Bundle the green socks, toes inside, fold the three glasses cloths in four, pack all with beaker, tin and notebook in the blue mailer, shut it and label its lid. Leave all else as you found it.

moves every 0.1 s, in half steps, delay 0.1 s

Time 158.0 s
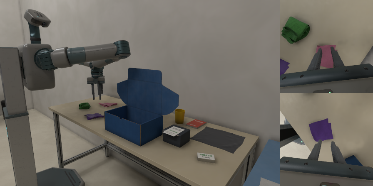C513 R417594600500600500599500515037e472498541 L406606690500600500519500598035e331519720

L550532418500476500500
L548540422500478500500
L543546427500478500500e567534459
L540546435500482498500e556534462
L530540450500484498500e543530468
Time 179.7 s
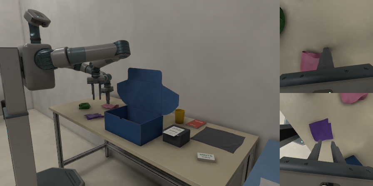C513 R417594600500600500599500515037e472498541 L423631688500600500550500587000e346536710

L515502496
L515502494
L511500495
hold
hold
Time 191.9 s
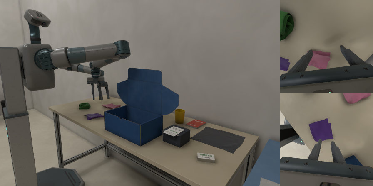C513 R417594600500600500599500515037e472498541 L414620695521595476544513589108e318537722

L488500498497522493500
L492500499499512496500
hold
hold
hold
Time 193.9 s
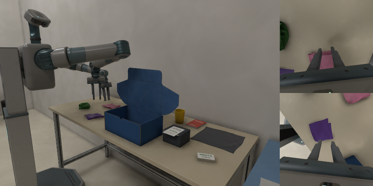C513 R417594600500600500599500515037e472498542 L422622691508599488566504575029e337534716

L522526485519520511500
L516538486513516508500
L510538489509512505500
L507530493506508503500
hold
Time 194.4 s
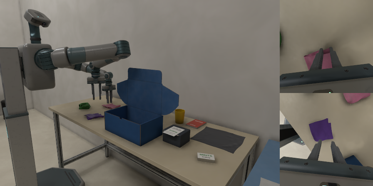C513 R417594600500600500599500515037e472498542 L426628688500600499575500566025e347536709

hold
L498500500
hold
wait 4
L498500500
L498502500
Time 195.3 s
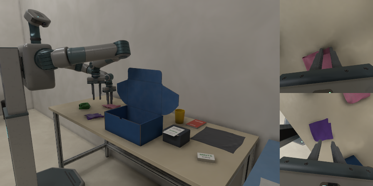C513 R417594600500600500599500515037e472498541 L427630688500600500576500566025e348537709

hold
L498502498500500500497
L498502498500500500508
L498504498
L498504500
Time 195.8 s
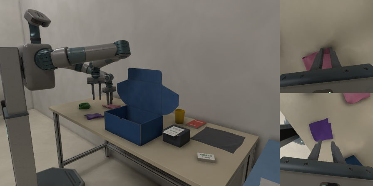C513 R417594600500600501599500515037e472498541 L427631688500600500575500566023e348538709

L498504500502500500497
hold
L498502500
L498502500
L498502500500500500497
hold
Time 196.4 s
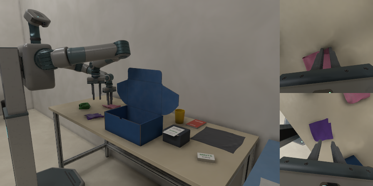C513 R417594600500600500599500515037e472498541 L427631688499600500576500566018e348538708

hold
hold
L498502500500500498497
L498502500500500498496
hold
L498502500502500500503
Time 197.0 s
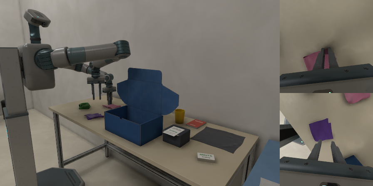C513 R417594600500600501599500515037e472498541 L427631688500600500576500565014e348538709

hold
hold
L498502500500500500493
hold
hold
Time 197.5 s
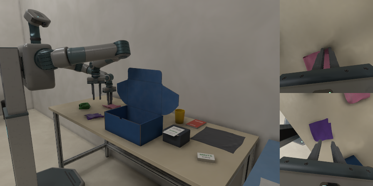C513 R417594600500600501599500515037e472498541 L427631688500600500576500565009e348538708

hold
L498502500500500500497
hold
L498502500502500500507
hold
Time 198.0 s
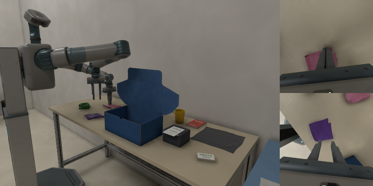C513 R417594600500600501599500515037e472498541 L427631688500600500576501565004e348538708

hold
hold
hold
hold
hold
hold
hold
L496502499
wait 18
L496504499
hold
L496502499500500500500
hold
hold
hold
hold
hold
hold
hold
hold
hold
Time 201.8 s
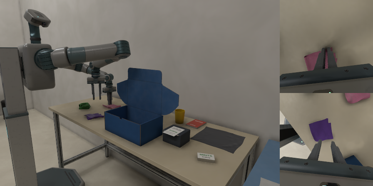C513 R417594600500600501599500515037e472498541 L427631688500600500576500565009e348538708

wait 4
L496504499
hold
L496502499
hold
L496502499500500500497
hold
hold
L498502500500500500506
L498504500
hold
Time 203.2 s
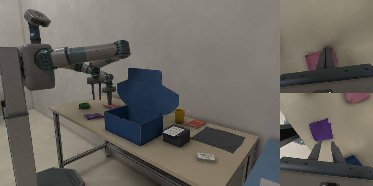C513 R417594600500600500599500515037e472498541 L427631688500600500576500566005e348538709

L496502499502500500495
hold
L498502500
hold
L498504500
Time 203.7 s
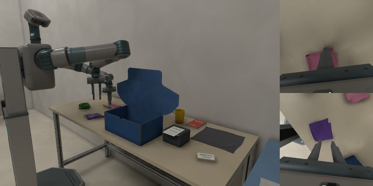C513 R417594600500600501599500515037e472498541 L427631688500600500576500566000e348538708

hold
hold
L498502500
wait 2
L498492498
L499482496
L501466496
L501452494
L503444492
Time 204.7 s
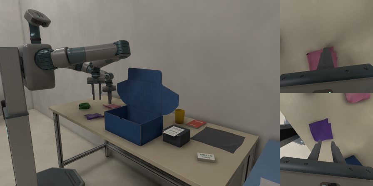C513 R417594600500600500599500515037e472498541 L427626688500600500576500565000e348535709

L506444489
L512446484
L517450478498500500500
L522452473
L527454469
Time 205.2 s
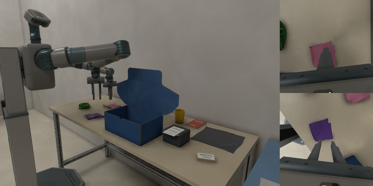C513 R417594600500600500599500515037e472498541 L430615684500600500576500566000e350530709

L529458466e535476479
L529464466
L531468464
L532472462
L532476460
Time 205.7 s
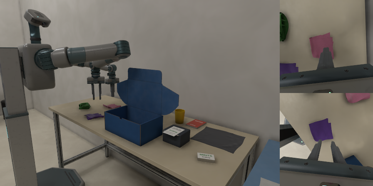C513 R417594600500600500599500515037e472498541 L438607676500600500576500565000e358525704

L529478466
L522482471
L515486480
L508492489
hold
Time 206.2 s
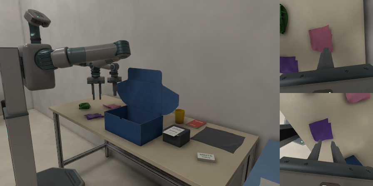C513 R417594600500600501599500515037e472498541 L443603670500600500575500566000e364524699

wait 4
L496498501
hold
hold
hold
R502500516500504500500 L489496508498500498500
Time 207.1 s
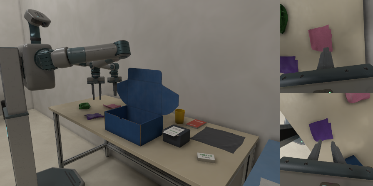C513 R417594600500600501599500515037e472498541 L443603671500600500576500566000e363524700

R506504539500510500500 L479494519497500495510
R514508571500518500500 L464490537493500493509
R521510594500526500503 L452488550489500490512e432502553
R525512609500530500500 L443486558487500490500e419498559
R526514615500530498500 L441486558485500490508
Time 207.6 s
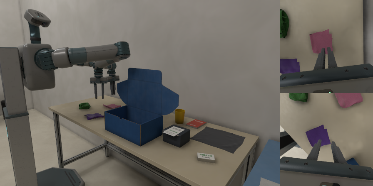C513 R421596615500600500600500501040e470500552 L436602679505600494576500566012e351524709

R524516615500532498500 L443488556485500490500
R524516613500532498500e474516585 L446488555485500490505
R524518613500532498500 L450492551486502488500
R522522612500532498503 L451498547486502488504
R520530610501534496500 L455510544484502486500
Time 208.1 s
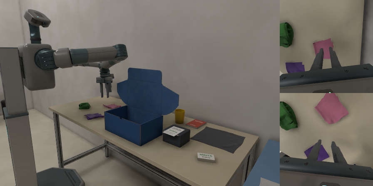C513 R427600641500600499597499476043e464504571 L424600691514598483576500565027e331526719

R519536608501534496500 L458520540482502485504
R517542606501536494500 L460530537482502485500
R517546606501536494500 L461538535482502485504
R515548605501536494500e436550594 L463542533482502485500
R515550605499534494500e426550594 L463546533482502485504
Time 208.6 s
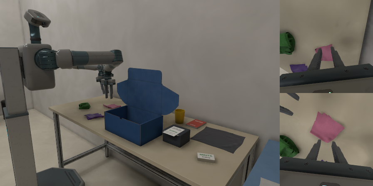C513 R431610666503600497587496451043e453514591 L415607700525592469577500564035e314535723

R514548599499532494500 L467544532484502486500
R513544591501530494500 L468540528486500486500
R512534570501524496500 L475530523490500488500
R509524550503518496500 L482520514493500493500
R504512525 L491508507497500495500
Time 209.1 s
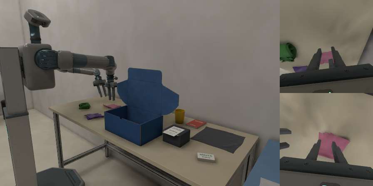C513 R433619685504600494574493433043e437524607 L408616707533585460578500563039e303542723

hold
hold
hold
R500498498500500500500
hold
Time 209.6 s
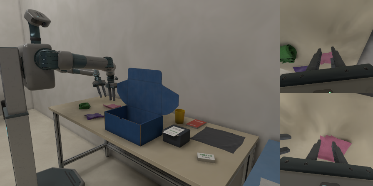C513 R434620686505600495573493432043e436525608 L408616707534585459578499563039e302542723

hold
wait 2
R501498494 L501496494
hold
L503496494
R501496496
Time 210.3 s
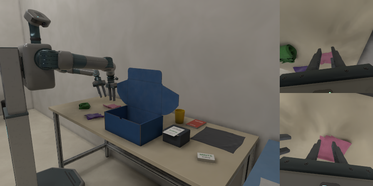C513 R434620686505600495573493432043e436525608 L408616707534585459578499563039e302542723

L501498496
hold
hold
R501508496500500500497
R501520494502500500496
R501536490
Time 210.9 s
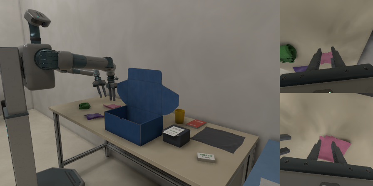C513 R434621686505600495573493432039e436526608 L408616706534585459578499563039e302542723

R504546488504500503500
R505542491
R503530492504502503500
R501514496
R499504496
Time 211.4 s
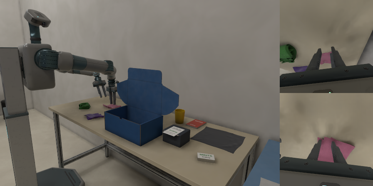C513 R435630684503600497573496431039e437532606 L409616706534585459578499563039e302542723

hold
hold
R501500496
R501502496
R501506496
R498506498500500500497
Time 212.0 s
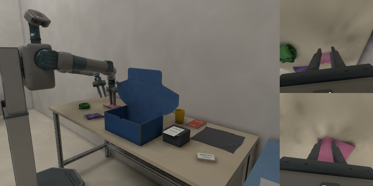C513 R435630684503600497573496431039e437532606 L408616706534585459578499563039e302542723

R498506498500500500496
R499508496
R499506496500500500503
hold
hold
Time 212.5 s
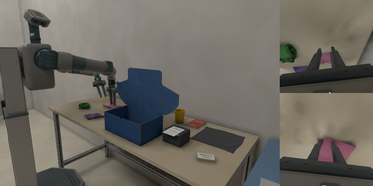C513 R435631684503600497573496431037e437533606 L408616706534585459578499563039e303543723

R499504496
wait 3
R499504496502498500500
R498504498504498503500
hold
R498504498502500502500
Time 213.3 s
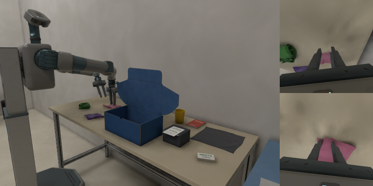C513 R435631685502600499573498432038e438533605 L408616706534585459578499563039e303543723

R499506496502500502500
R499504496502500502496
hold
hold
hold
R501506496500500500497
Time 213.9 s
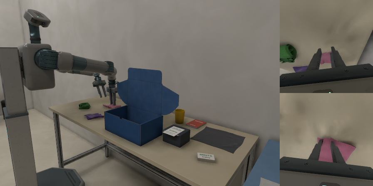C513 R435631685501600499573498432034e438533605 L408616706534585459578499563039e303543723

R501504496
hold
hold
R501504494502500502497
hold
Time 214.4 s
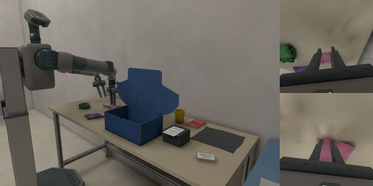C513 R435631684502600499573498432029e438533605 L408616706534585459578499563039e303543723

hold
hold
R501506494500500500497
hold
hold
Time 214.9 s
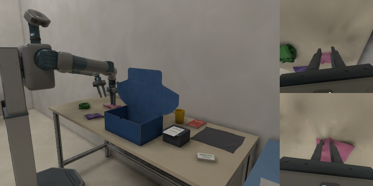C513 R436631684502600499573498432025e439533605 L408616706534585459578499563039e303543723

R499504496
R501504494500500502497
hold
hold
hold
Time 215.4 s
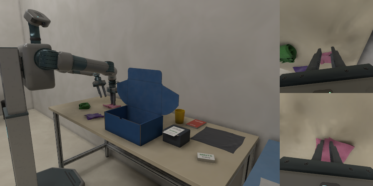C513 R436631684501600499573499432022e439533604 L408616706534585459578499563039e303543723

R501506494500500500497
hold
hold
R499504496
R501504494500500500496
hold
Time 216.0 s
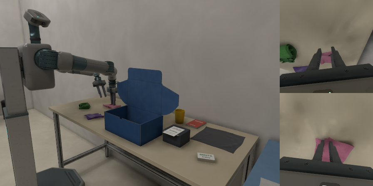C513 R436631684501600499573498432016e439533604 L408616706534585459578499563039e303543723

hold
hold
R501504494500500500497
hold
hold
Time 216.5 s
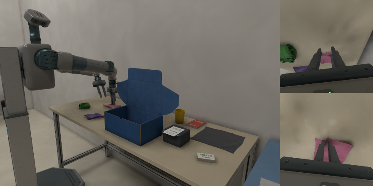C513 R436631684501600499573498432014e439533604 L408616706534585459578499563039e303543723

hold
R501506494500500500496
hold
R501504494
hold
R501504494500500502497
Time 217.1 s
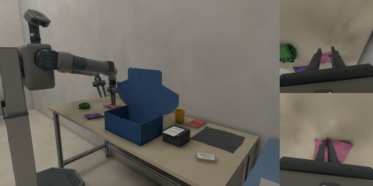C513 R436631683502600499573498432010e439533604 L408616706534585459578499563039e303543723

hold
R499506494500500500504
hold
R499504494500500500495
hold
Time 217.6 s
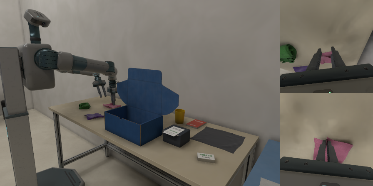C513 R436631683501600499573498432002e440533604 L408616706534585459578499563039e303543723

hold
hold
R501506494
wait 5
R501490494
R504478488498500500500
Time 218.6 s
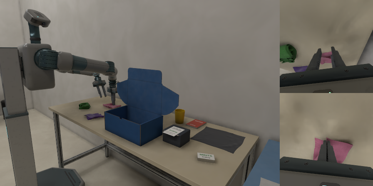C513 R437630683501600499573499432002e440533603 L408616706534585459578499563039e303543723

R506458485
R511444479
R516438470505500505500
R520444460510500512500
R525452453514500516500e565480425
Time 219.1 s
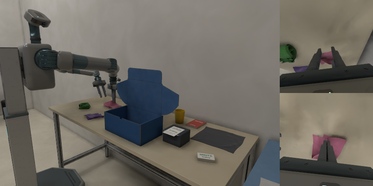C513 R439620678499600501573502432002e448526596 L408616706534585459578499563039e302542723

R525458451514500516500e560482424
R522468461510500514500
R514476472509500509500
R506486485
R501494492502500502500
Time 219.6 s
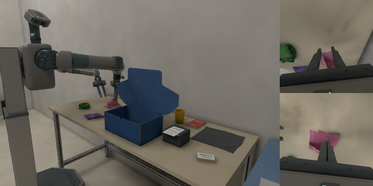C513 R444613671490599509572514432002e458523583 L409616706534585459578499563039e302542723

hold
hold
hold
R495504503498500498500
R490512511497500495500
R484522524491500491500
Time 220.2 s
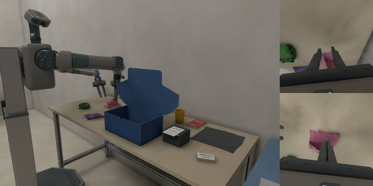C513 R444614671490599509572513432002e457523584 L409616706534585459578499563039e302542723

R479530535490500486500
R474536539488500484500
R475540535490500486500
R476544529492500489500
R480546523
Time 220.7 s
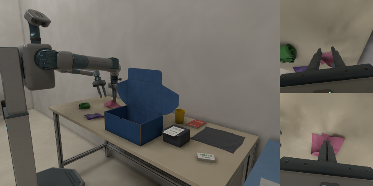C513 R439622679499600500573501431002e445528599 L408616707534585459578499563039e302542723

R483538518497500495500
R488526510
R493512505
R498504500500500498500
hold
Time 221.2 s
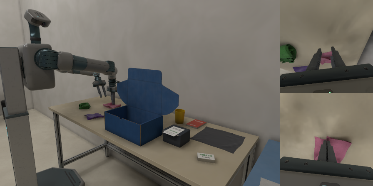C513 R436629683502600498573497431002e440532604 L409616706534585459578499563039e302542723

hold
hold
R496498499500500500512e491498507
R494498501500500500524
R491498505
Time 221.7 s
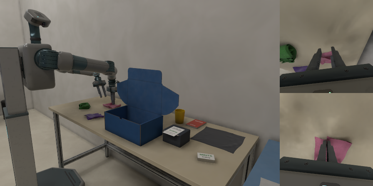C513 R436629683503600498573496432026e439532604 L409616706534585459578499563039e302543723

R491498505500500500512
R491498505
R493500503
hold
R498502498
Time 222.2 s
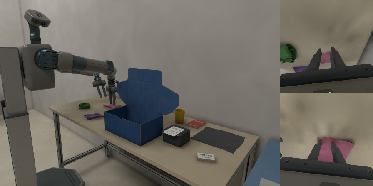C513 R434629685503600497573496432038e437532606 L408616706534585459578499563039e302543723

hold
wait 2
R498498498
R498504498
R498510498
R498512498
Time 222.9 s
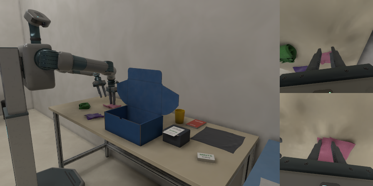C513 R434630685503600497573496431038e437533606 L409616706534585459578499563039e302543723

R498510498
hold
hold
hold
R498506498
hold
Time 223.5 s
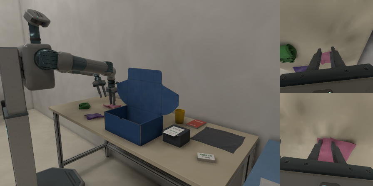C513 R434631685502600498573497431038e436534606 L408616706534585459578499563039e303543723

R499504496500500500496
hold
R501504494500500498497
hold
R503506492498500498497
